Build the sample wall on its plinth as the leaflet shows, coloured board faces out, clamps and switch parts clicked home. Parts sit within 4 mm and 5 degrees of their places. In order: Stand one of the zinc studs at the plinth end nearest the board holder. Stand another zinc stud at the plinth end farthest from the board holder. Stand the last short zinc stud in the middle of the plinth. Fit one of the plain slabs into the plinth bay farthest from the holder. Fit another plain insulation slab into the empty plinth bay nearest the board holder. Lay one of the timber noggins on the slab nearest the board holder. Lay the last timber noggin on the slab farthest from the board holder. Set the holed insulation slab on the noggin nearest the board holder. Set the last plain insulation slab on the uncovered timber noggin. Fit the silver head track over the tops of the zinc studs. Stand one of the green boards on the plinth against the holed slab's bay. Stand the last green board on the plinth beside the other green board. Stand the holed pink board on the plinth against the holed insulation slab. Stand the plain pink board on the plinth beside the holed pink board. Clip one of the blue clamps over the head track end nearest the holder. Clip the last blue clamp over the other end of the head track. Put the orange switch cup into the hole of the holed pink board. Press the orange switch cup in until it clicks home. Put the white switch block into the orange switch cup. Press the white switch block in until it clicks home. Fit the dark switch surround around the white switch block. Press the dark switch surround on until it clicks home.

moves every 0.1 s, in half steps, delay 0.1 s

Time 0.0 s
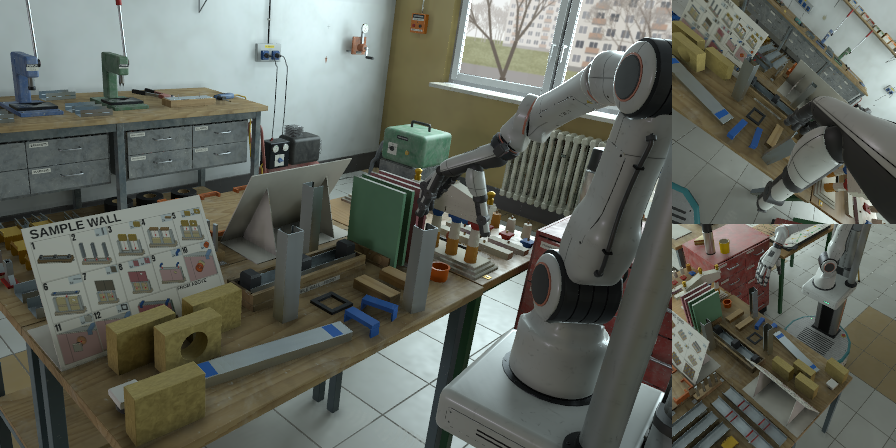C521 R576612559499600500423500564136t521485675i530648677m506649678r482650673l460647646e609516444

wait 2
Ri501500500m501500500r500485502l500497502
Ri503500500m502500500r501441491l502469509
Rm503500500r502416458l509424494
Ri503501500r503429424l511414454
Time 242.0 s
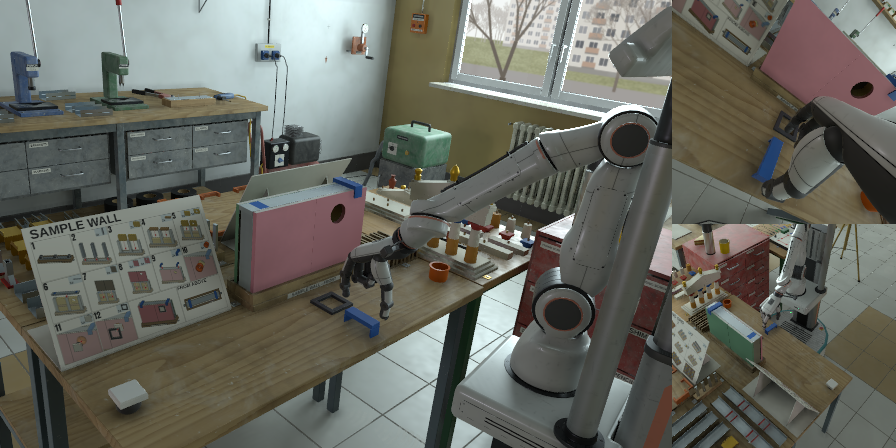C521 R531671560500600500431500572072t521503676i521630677m509562605r486557594l470555585e637547508

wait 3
R500500502
hold
R500500502
hold
hold
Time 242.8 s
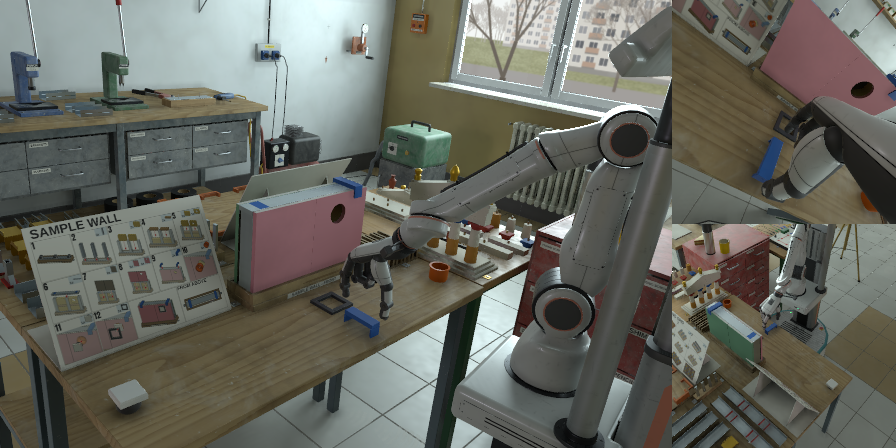C521 R531671560500600500431500572072t521503676i521630677m509562605r486557594l470555585e637547508

R500516502500498500500
R498532502
R500540502
R500538500
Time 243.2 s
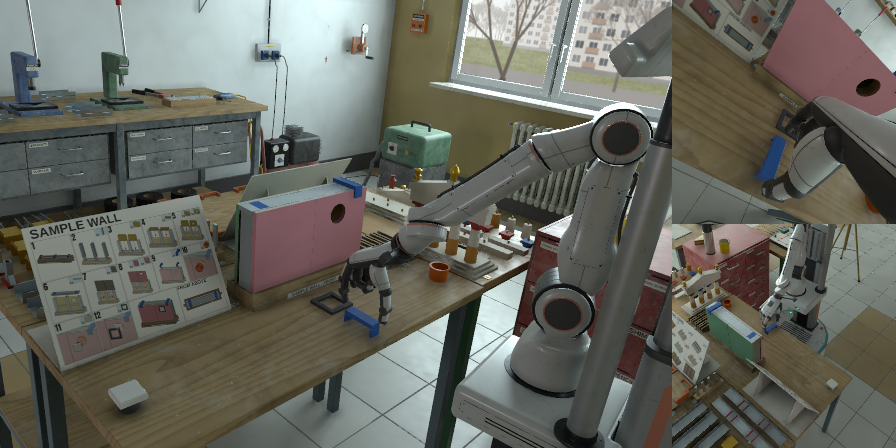C521 R531676560500600500430500572072t521503676i521630677m509562605r486557594l470555585e634547509

R500534500
R500526500
R502514500
hold
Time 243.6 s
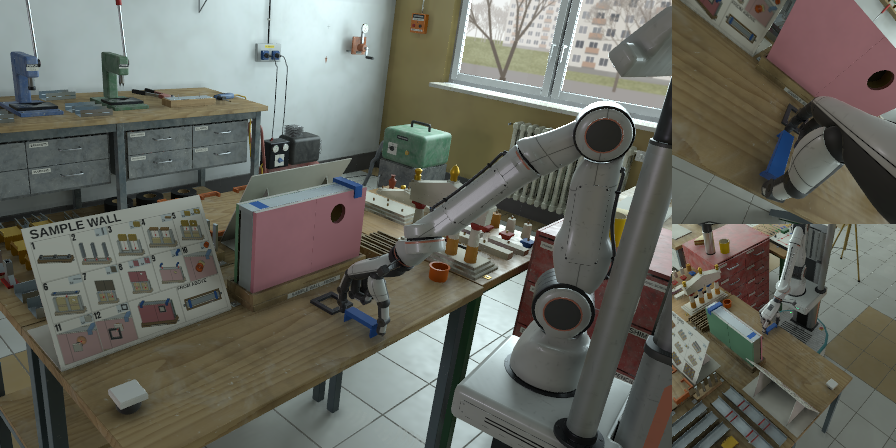C521 R531683560500600500430500572072t521503676i521630677m509562605r486557594l470555585e627547512

hold
hold
Rt500503500i500495500
Rt500506500i500492500
hold
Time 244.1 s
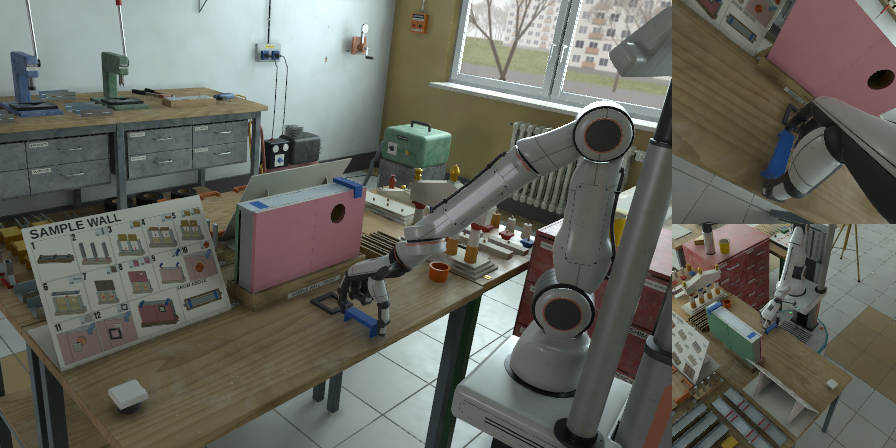C521 R531683560500600500430500572071t521503676i522629677m509562605r486557594l470555585e627547512

Rt500505500i500493500
Rt500505500i500493500
Rt500505500i500493500
Rt500508500i500491500
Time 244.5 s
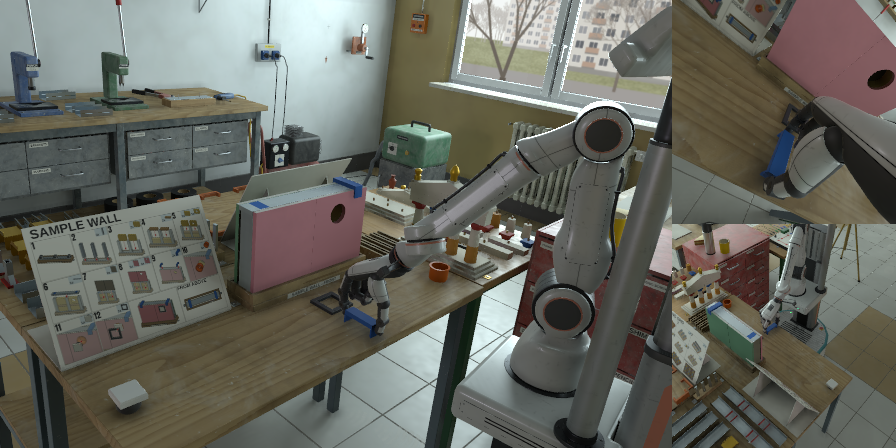C521 R531683560500600500430500572061t522509676i521620677m509562605r486557594l470555585e627547512

Rt501525499i502475498m500500497r500500496l500501497
Rt502542495i504459494m500500495l501500496
Rt503548492i505455491r500500496l501501496
R502494502t503549491i504454490m500500495r500500496l501501496
R500476502m500500496r500500496
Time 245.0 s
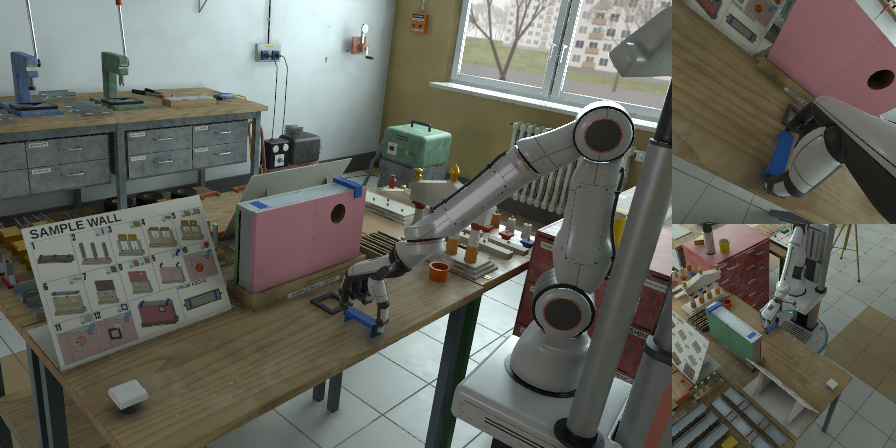C521 R531683560500600500430500572058t521511677i522617678m509562601r486557590l470556581e627547512

R498454502m500500496r500501496l500501497
R491430504t503548492m500500496r500501496l500501497
R481414506m500500496r499501496l500501497
R473406508m500500496r499501496l500501497
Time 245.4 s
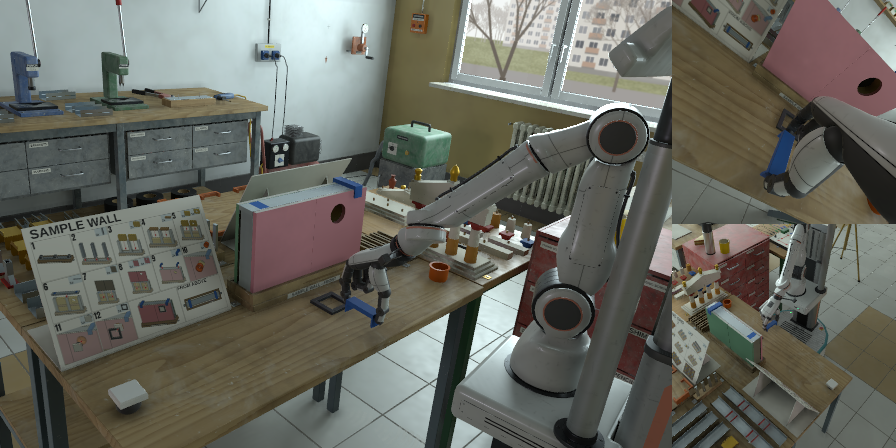C521 R530674561500600500430499572058t521511677i520617678m509562595r486558585l470557577e634547509

R469402509m500500496r499501496l500501497
R466402511498498500500
R464402514m500501497r500502498l500501498
R461406517
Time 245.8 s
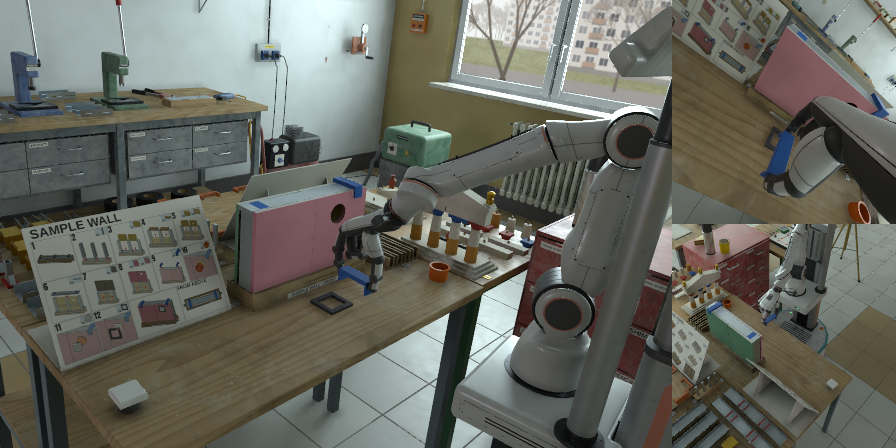C521 R523653562499600500430500571058t521511677i520617678m509563590r486559580l469559573e639547507

R455410518
R449416521
R442420525
R434426528
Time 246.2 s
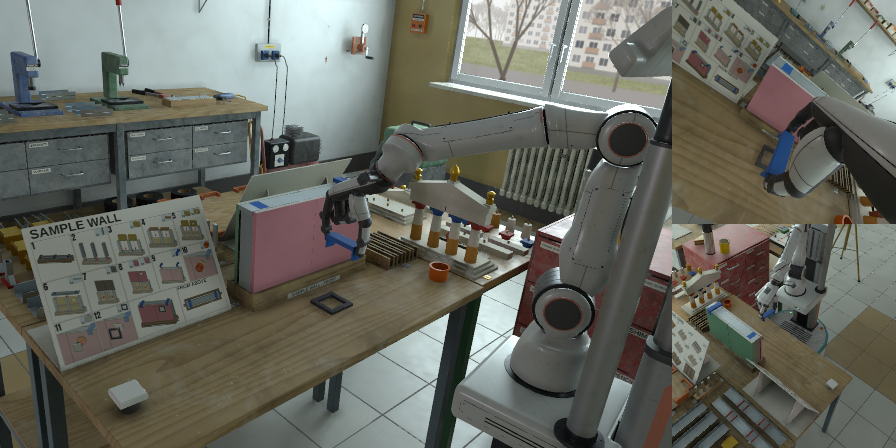C521 R513633566499600499430500571058t521511677i520617678m509563589r486560580l469560572e635547509

R431432531
R427440534
R422444537
R418450538
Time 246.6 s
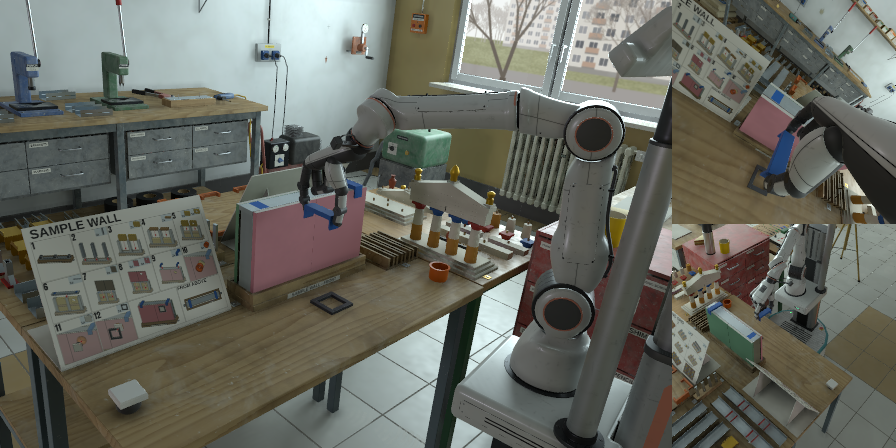C521 R498618572500600499429501571058t521511677i520617678m509563589r486560580l469560572e621547515

R418456538
R416462538
R417468540
R417482540
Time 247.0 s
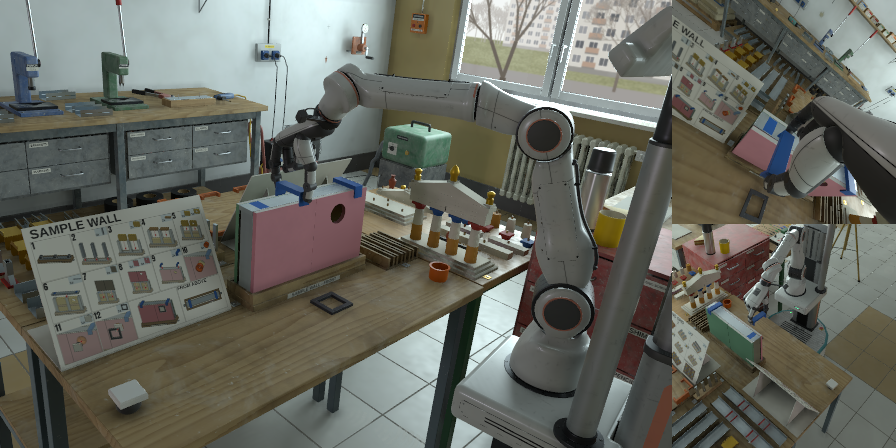C521 R479608580501600499429501571058t521511677i520617678m509563589r486560580l469560572e602552522

R424500537t502548491i506454490r499501499
R448522523
R474534512
R493522504
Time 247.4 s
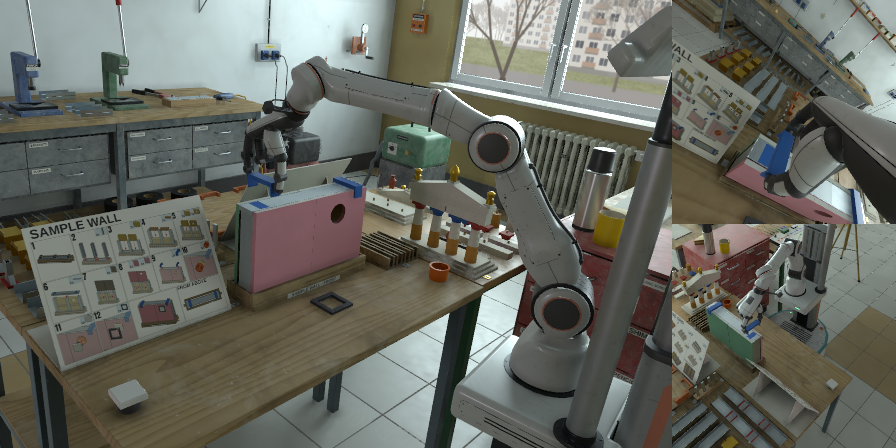C521 R463609588501600498429502571058t521511677i522617678m509563589r485561579l469560572e584561530

R500506502
hold
hold
hold
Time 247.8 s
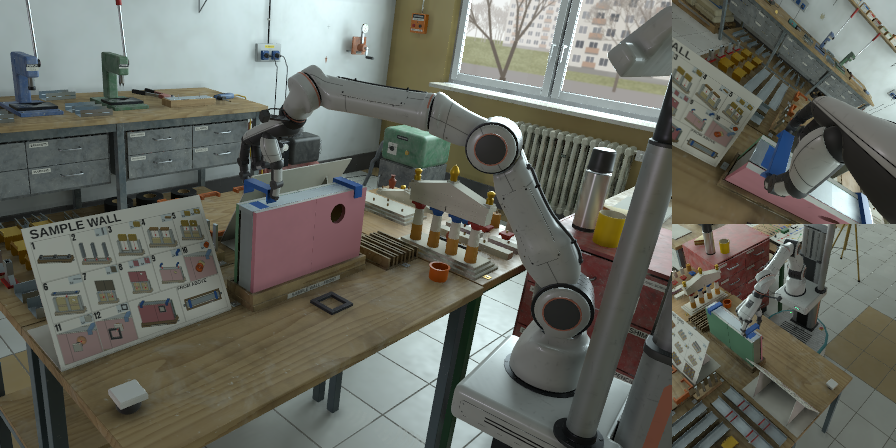C521 R461613588500600499429500571058t520511677i522617678m509563589r485561579l469560572e584561530

hold
hold
R504496499
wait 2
R504498499
hold
R504498499502500500500t504548492
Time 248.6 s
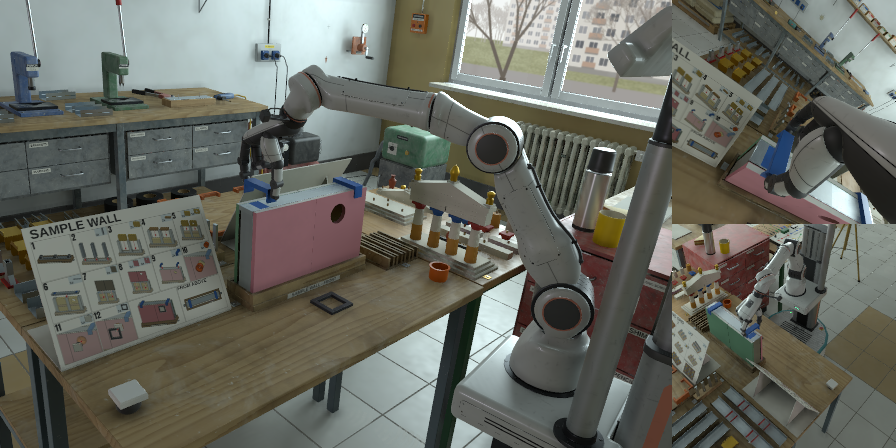C521 R461612588499600499429500571058t520511677i522617678m509563589r485561579l469560572e584561530

R500508500503502497500
R498518500503502495500
R500522502503502495500
R502518502
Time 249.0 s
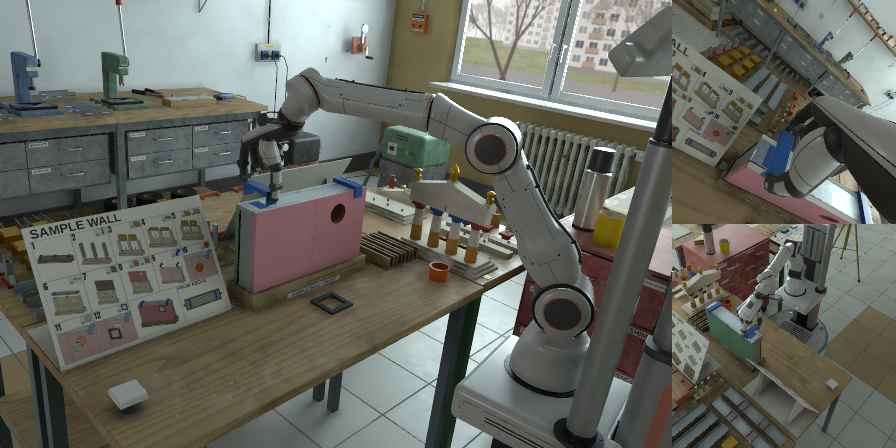C521 R461615588501600501430500571058t521511677i522617678m509563589r485561579l469560572e583562530

R504518501
R504518501
R502522502
R502522500
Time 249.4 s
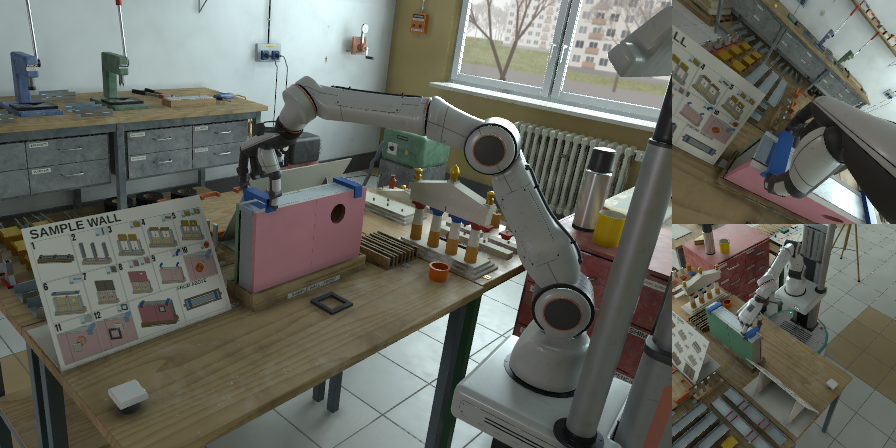C521 R461619589502600502430500572058t521511677i522617678m509563589r485561579l469560572e583562529

R502514500t505548492
hold
hold
hold
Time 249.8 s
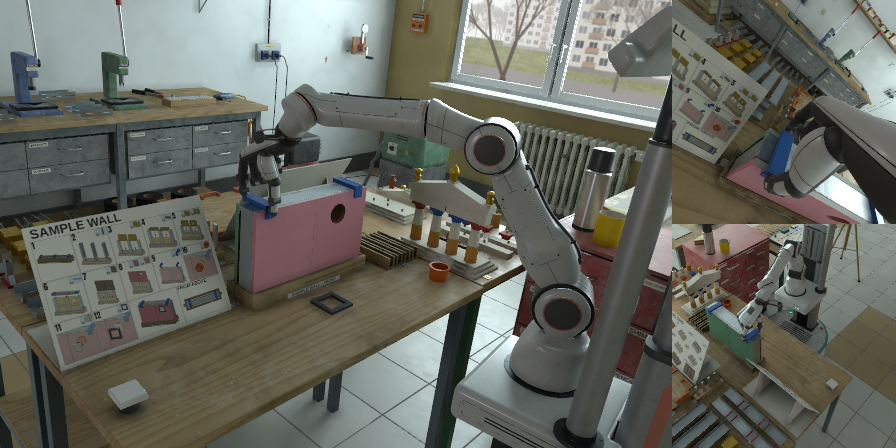C521 R461623589502600502430500572058t522511677i522617678m509563589r485561579l469560572e583562529

hold
R504500501
R504502501
R502510502
R502518500
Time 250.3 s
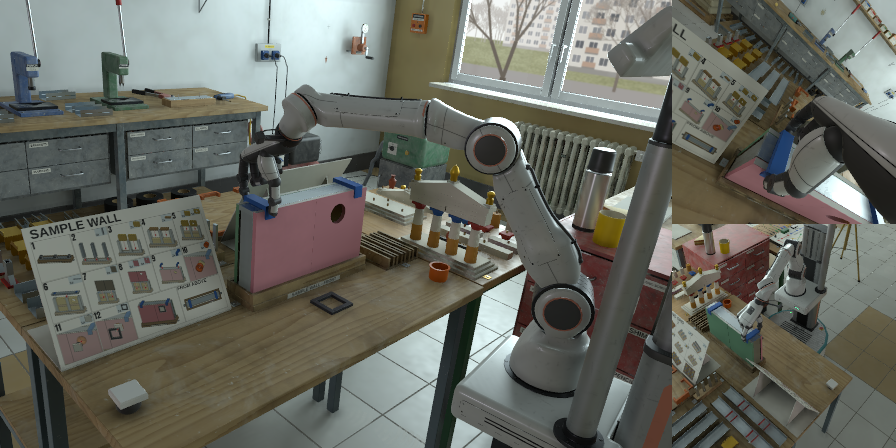C521 R461623589502600502430500572058t522511677i522617678m509563589r485561579l469560572e583562529

R504526499500500500500
R504534499
R504544501t503548492
R504550501
